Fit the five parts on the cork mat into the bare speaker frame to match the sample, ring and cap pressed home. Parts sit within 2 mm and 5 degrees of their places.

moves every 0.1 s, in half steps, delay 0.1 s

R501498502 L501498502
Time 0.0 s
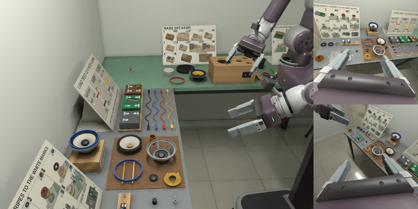C532 R581604483443555439419477555094e649513520 L553611402417552519524504597094e637526410

B503497500
B510490500
B520481500
B529473499
R489504509 B536465499
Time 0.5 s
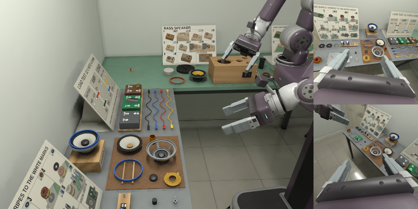C532 R576603487443554439420476555094e644513524 L547611406417552519524503597094e632526414

L493502504 B541460500
B542459500
B542459499
B541460499
B535466500
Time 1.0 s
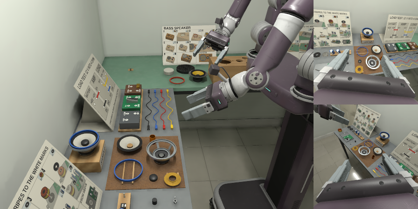C532 R546604510443555439420477555094e615513546 L518611428417553519524503597094e602526437

B528473500
B521480499
B510490500
hold
hold
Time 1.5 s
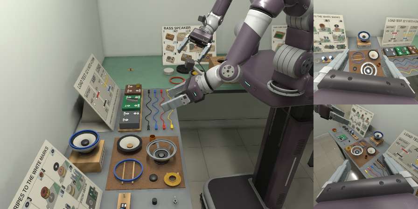C532 R535604518443555439419478555094e605513554 L507611437417553519524504597094e593526444

hold
hold
hold
hold
hold
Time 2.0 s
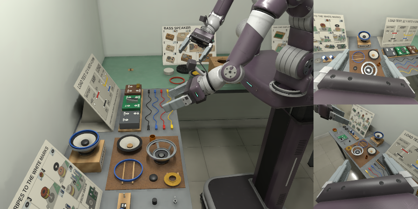C532 R536604517443555439420477555094e605513554 L507611436417553519524503597094e593526444

hold
L498510517498504497500
L488526536496508493500
L480544555497512490500
L478556567495516487500
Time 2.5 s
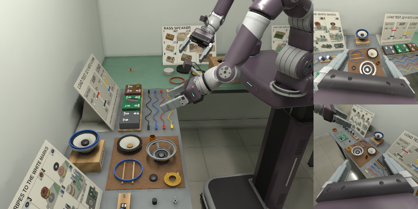C532 R537604517443555439420477555094e605513554 L506615441420556521529504596094e590527445

L477562573494518485500
L479564572495518487494
L479564569495518487500
L481568568493518488496
L482572565492518486500
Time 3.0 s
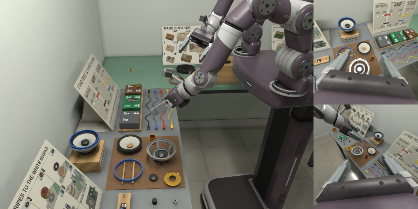C532 R537604517443555439420477555094e605513554 L498634461433567531545504589084e576536450

L482572561494518485496
L483574555495518487500
L486580552495518487496
L489584545495518487500
L491584537496516489500
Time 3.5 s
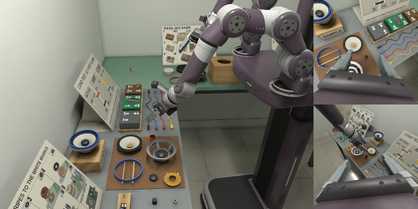C532 R536604517443555439420477555094e605513554 L493656477449578537560501580076e561551456

L495572524496510493500
L500560512498504497500
L500536504
L503518501
L502506499
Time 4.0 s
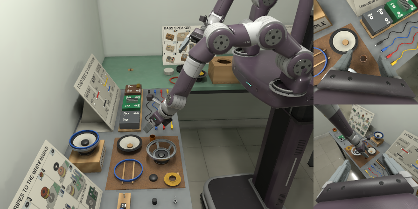C532 R536604517443555439420477555094e605513554 L491672482456581538565500576076e552566459

hold
L502500499
L502500499
hold
hold
hold
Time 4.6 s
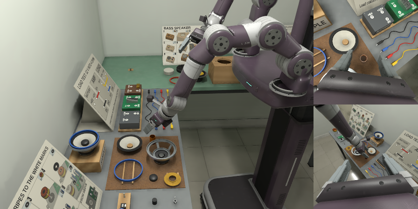C532 R536604517443555439420477555094e605513554 L491673481455581538565500576076e552567459

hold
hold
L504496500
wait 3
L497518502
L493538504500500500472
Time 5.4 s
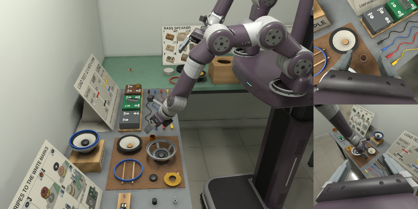C532 R537604517443555439420477555094e605513554 L491673481455581538565500576076e552567459

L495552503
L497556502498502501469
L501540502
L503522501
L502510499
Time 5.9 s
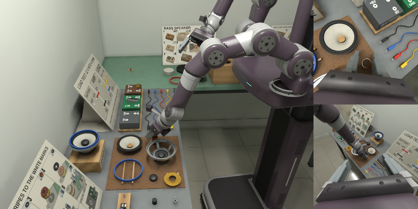C532 R536604517443555439420477555094e605513554 L490687482456581538566500575040e549580460

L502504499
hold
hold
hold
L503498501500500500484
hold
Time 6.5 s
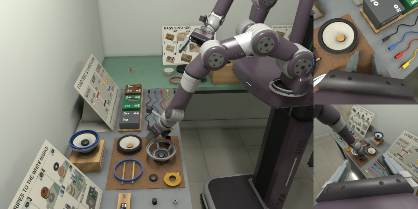C532 R536604517443555439420477555094e605513554 L490687482456581538566500576040e549580460

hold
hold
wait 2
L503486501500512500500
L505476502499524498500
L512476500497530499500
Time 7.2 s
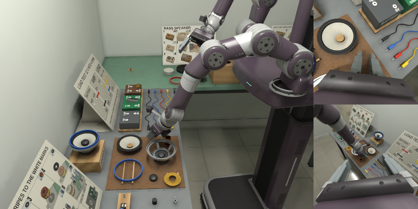C532 R536604517443555439420477555094e605513554 L490686482457581540568500573024e549579459

L518476499497532499505
L522478499496534498500
L527482499496534498507
L531486498496532498500
L531490498496534498507
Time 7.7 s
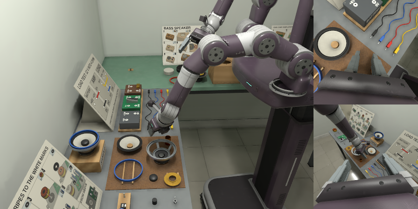C532 R536604517443555439420477555094e605513554 L495681482472583548587502549036e548574456

L531492498498534497500
L533494497498534497507
L531494498497532499500
L533496497497532499505
L533496497496528498500
